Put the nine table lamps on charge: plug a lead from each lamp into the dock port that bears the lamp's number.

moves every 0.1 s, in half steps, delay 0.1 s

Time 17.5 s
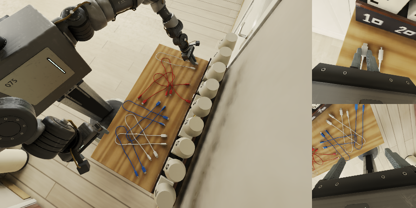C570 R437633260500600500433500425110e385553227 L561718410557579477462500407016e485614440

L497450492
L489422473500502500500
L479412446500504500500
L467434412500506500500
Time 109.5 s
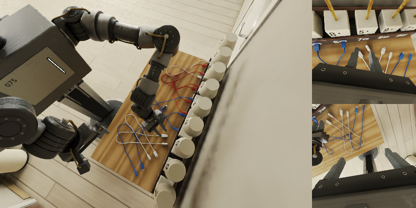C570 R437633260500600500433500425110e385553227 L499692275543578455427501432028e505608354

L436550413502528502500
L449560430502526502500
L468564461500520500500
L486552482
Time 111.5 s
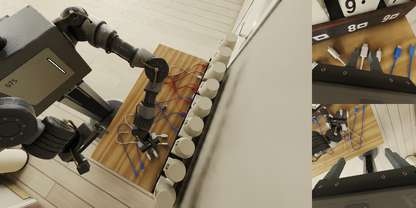C570 R437633260500600500433500425110e385553227 L489718252532579447415500448028e495628336

L500500502500500500471
hold
L500500500
hold
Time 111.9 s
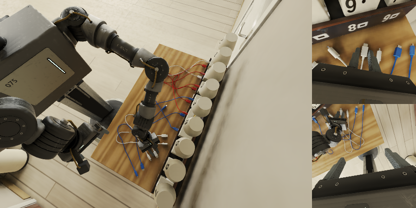C570 R437633260500600500433500425110e385553227 L489719252532579447415499448017e495629336

hold
hold
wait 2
L500478500e502480496
L498456498500494500500
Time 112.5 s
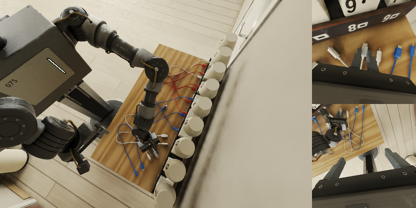C570 R437633260500600500433500425110e385553227 L489718252532579447415500448016e495629336

L496434496500478500500
L489432493502462500500
L485448488502448498500
L485476484502442498500
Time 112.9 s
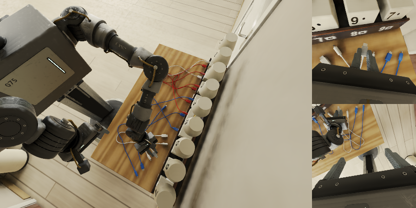C570 R437633260500600500433500425110e385553227 L488706251540579453424499434016e494623332

L502512476500442498500
L521536474500450498500
L532546477500466498500
L532540483
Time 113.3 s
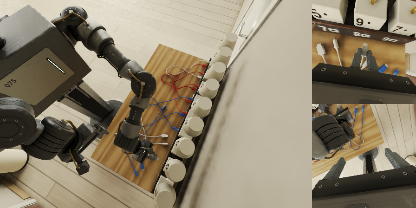C570 R436633259500600500433500425110e385553227 L489709247554579471452500412016e482628317

L521524490
R500500502
hold
hold
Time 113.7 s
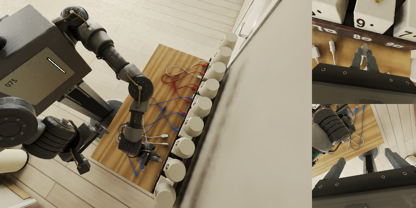C570 R437633260500600500433500425110e385553227 L493714245555579473455500410016e479631315

hold
L502500500
L504500498
L506500497500498500500
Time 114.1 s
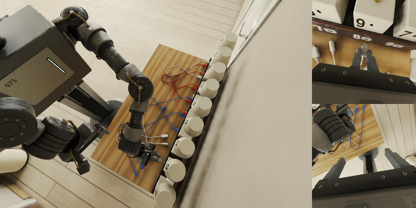C570 R437633260500600500433500425110e385553227 L493714245555579473455500411016e479631315

L509500495
L509500495
L509498495
L509498495
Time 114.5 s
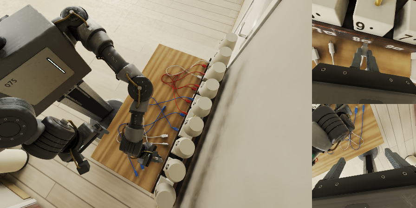C570 R437633260500600500433500425110e385553227 L495714244555579473456500410016e479631314

L511500495
L511500495
L511500495
L511500495
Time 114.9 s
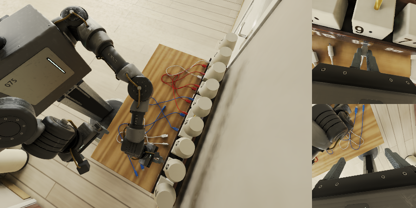C570 R437633260500600500433500425110e385553227 L497714243555579473456500410016e479630314

L515500493
L517500492
L519500492
L517500492
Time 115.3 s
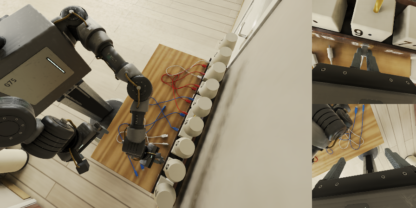C570 R436633260500600500433500425110e385553227 L498714243555579473456500410016e478630314

L517500494
hold
hold
L508500497
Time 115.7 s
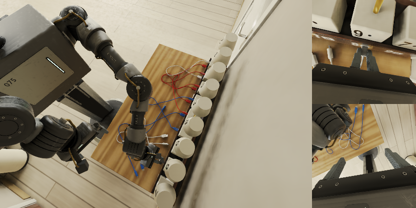C570 R436633260500600500433500425110e385553227 L498714243554580474456501410016e478630314

L504500498496500498515
L502500498498500498511
hold
L500500500
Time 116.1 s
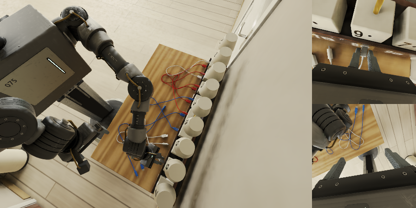C570 R437633260500600500433500425110e385553227 L499713242555579473456500410028e479630314

L496496502
L487482509
L472462515498502500500
L451440525498510500500e523460510
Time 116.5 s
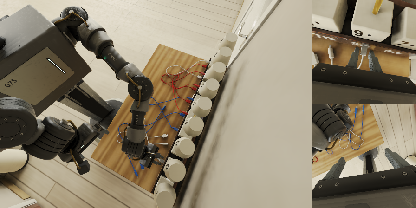C570 R437633260500600500433500425110e385553227 L497711243555579473456500410027e479630314

L439426530500518500500e527458515
L454446521500516500500e518490518
L479476510e508532521
Le498552518
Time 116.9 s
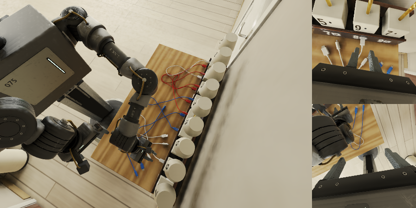C570 R436633260500600500433500425110e385553227 L487700248552578467447499415027e484624318

Le494556518
Le490554515
L494498503500506498497e496544518
L473490511498526496497e519516532
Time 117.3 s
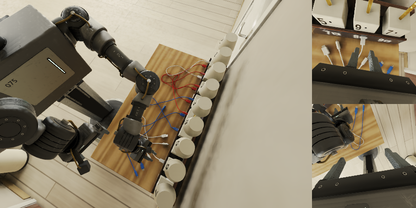C570 R437633260500600500433500425110e385553227 L487700248552579467447500415027e483633321

L451492523498546498500e543488551
L451506525498556498500e556478566
L460530522498554498500e547500573
L475544513498538500500
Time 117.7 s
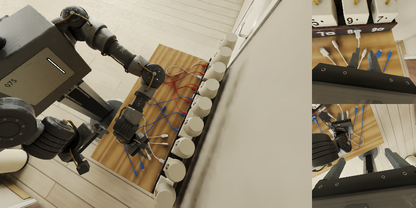C570 R437633260500600500433500425110e385553227 L479700251542577452425500434024e489634329

L485544507498522500500
L492528501498510500500
hold
L498502500500502502500
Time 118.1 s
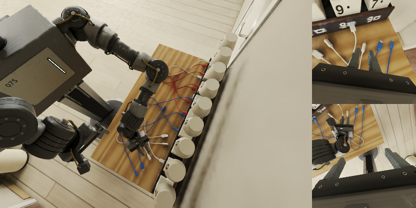C570 R437633260500600500433500425110e385553227 L477707253535576446416500446024e493637338

L500500502
hold
hold
L505508490
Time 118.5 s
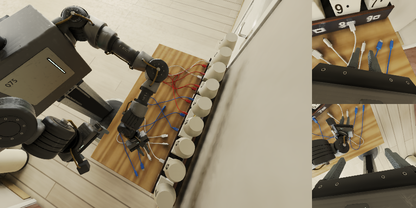C570 R437633260500600500433500425110e385553227 L477707253534577446416500446024e493637338

L514522477500504500500
L519534474
L516542480
L507538487
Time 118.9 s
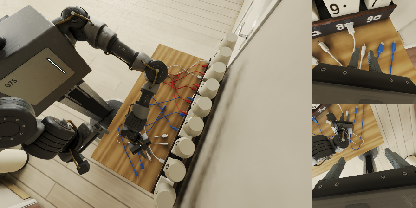C570 R437633260500600500433500425110e385553227 L479712249534577446415500447024e493638338

L503532494
L500520498
L500514500
L500508500
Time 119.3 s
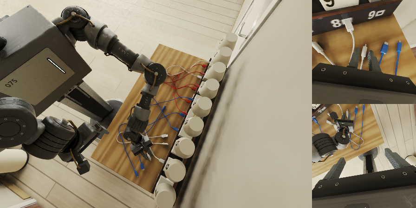C570 R437633260500600500433500425110e385553227 L480718248533577445415500447024e491641337

hold
hold
L500498500500500500476
hold
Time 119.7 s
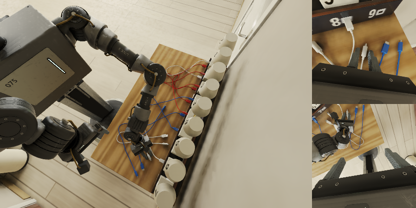C570 R437633260500600500433500425110e385553227 L480719248533577445415500447024e491641337

hold
hold
hold
hold
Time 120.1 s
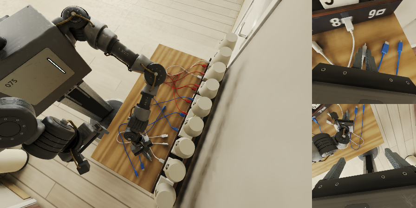C570 R437633260500600500433500425110e385553227 L480718248533577445415500447011e491641337

L500478502
L504454504500498498500
L512424517500492498500
L523412534500484500500
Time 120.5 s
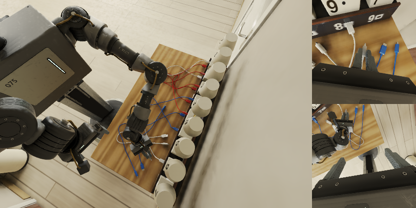C570 R437633260500600500433500425110e385553227 L481713248534577446415500447011e492639338

L542414561500474500500e526458521
L558432586500468500500
L568456603502466500500e530462543
L573472612502466500500e532440543
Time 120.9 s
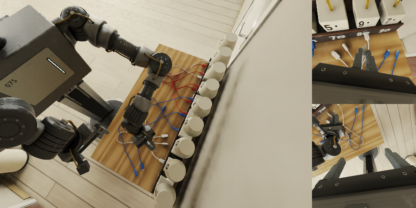C570 R437633260500600500433500425110e385553227 L489697261543576451425499433011e497632342

L577486614502464500500e534418540
L581498609502464500500e528422541
L587512591502462500500e522446538
L587524569502464500500e513480533
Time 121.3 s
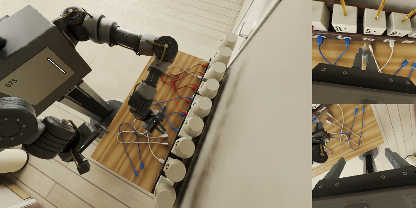C570 R437633260500600500433500425110e385553227 L504695283553576463443500418011e503619352

L575530536500474500500
L551530509e500524522
L526518497e500520516
hold
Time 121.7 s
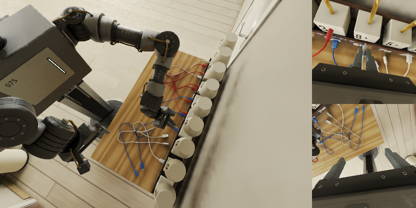C570 R437633260500600500433500425110e385553227 L517701289557577472456500410011e505618357

hold
hold
L500500500
L504502498
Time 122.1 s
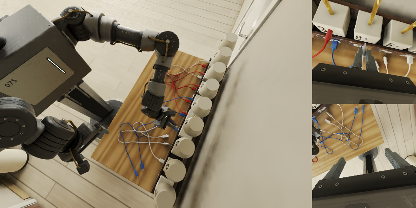C570 R437633260500600500433500425110e385553227 L517701289558577471456500410011e505620359

L506502497
L508500497
L509498495500498500500
L509498495
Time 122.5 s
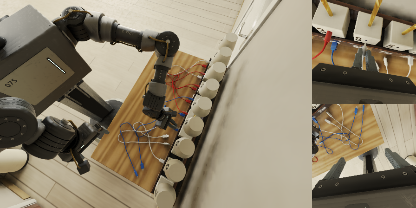C570 R437633260500600500433500425110e385553227 L519701288558577471456500410011e505620359

L509500495
L511500495
L511500495
L511500495
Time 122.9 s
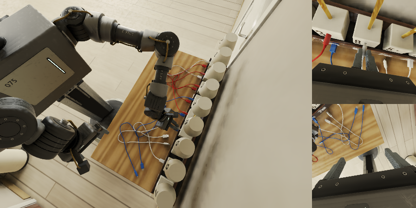C570 R437633260500600500433500425110e385553227 L521701287558577472456500410011e505620358

L513500495
L515500493
L517500494500500498500
L519500492
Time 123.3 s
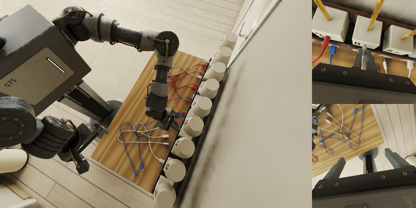C570 R436633260500600500433500425110e385553227 L522701287557577472456500410011e505620358

L519500492
hold
L517500494
hold
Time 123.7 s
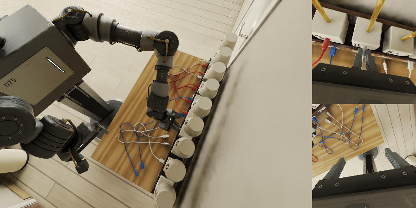C570 R436633260500600500433500425110e385553227 L523701286557577472456500410011e505619358

hold
L508500497
L502500500498498498515
L502500500498498498511
hold
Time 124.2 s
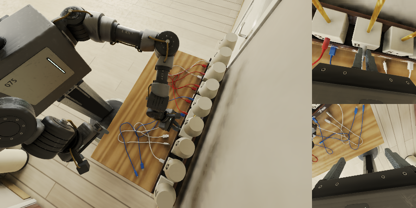C570 R437633260500600500433500425110e385553227 L523701286557577472456500410016e505619358

hold
L494496501
L483484504500502500500
L469470505500504500500
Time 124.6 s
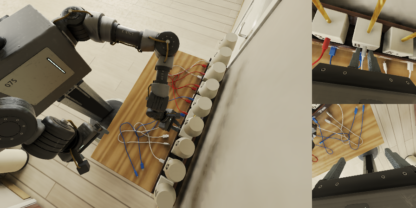C570 R437633260500600500433500425110e385553227 L522701286558577472456500410022e505620358

L444456494500512500500
L422450478500524500503
L407458450502532500500
L401474428502538502507e482484442
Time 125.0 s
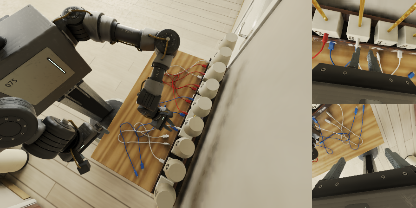C570 R437633260500600500433500425110e385553227 L511692284554577466447500415022e505616357

L400490411502538502500e479494432
L407502408502536502500e473502431
L409506404502534502500
L409514402502534502500
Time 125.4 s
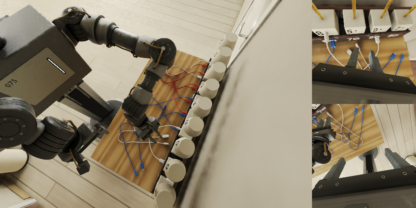C570 R437633260500600500433500425110e385553227 L492691267543578455427500431029e501614344

L409520404500536502500
L413530407500540500500
L425548422500540500500
L440564440500536500500
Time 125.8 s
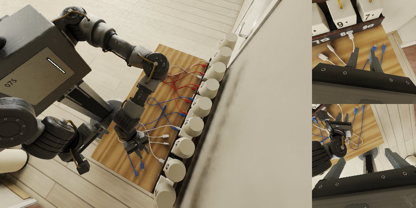C570 R437633260500600500433500425110e385553227 L474696248530579446412501452029e495619331

L463564466500524502500
L484552484500512502500e490526495
L496530498e496514500
hold
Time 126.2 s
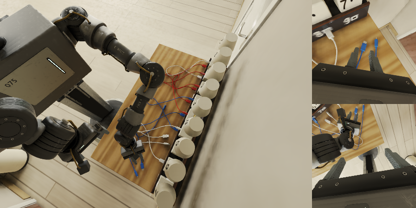C570 R437633260500600500433500425110e385553227 L468707241522579443406500465029e490627327

hold
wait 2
L500502500
L500504498500502500500
L506514484500512500500
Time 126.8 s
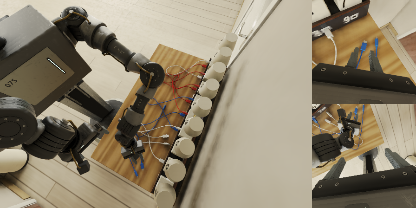C570 R437633260500600500433500425110e385553227 L468707241522579443406500465029e490627327

L513526471498520500500
L513536471498518500500
L508540479
L501536488
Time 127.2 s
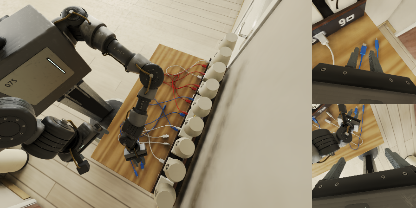C570 R437633260500600500433500425110e385553227 L470712237516579441403500474029e490629327

L500530496
L500518498
L500510500
hold
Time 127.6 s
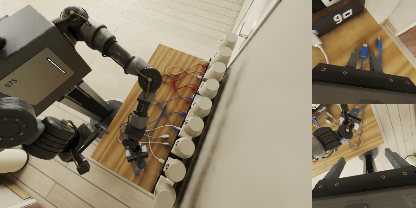C570 R437633260500600500433500425110e385553227 L470718236515579440403500475029e488633327

hold
hold
L500500500500500500471
hold
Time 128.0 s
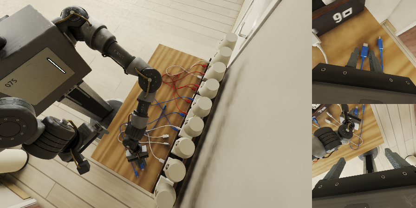C570 R437633260500600500433500425110e385553227 L470719236515579440403500475029e488634327

hold
hold
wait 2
L500476498500498500500
L500450496500492500500
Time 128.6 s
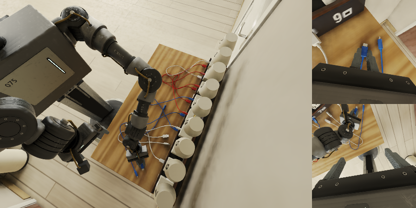C570 R437633260500600500433500425110e385553227 L470719236515579440403500475016e488634327

L505430490500476500500
L507430487500458500500
L506446479500444498500
L507466473502436498500e435498423
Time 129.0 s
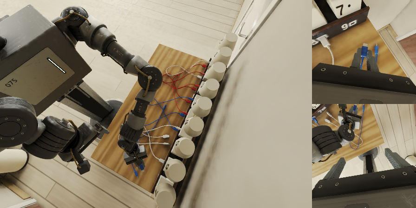C570 R437633260500600500433500425110e385553227 L471707234524578443408499461016e487629324

L509490467502434498500e416510415
L516504465500434500500e405526422
L528526467500436500500e402540434
L539544470500442500500
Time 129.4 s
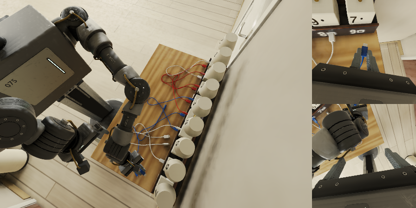C570 R437633260500600500433500425110e385553227 L473704228545579458432500427016e473630309

L541550476500462498500
L536544482500482498500
L523526490
hold
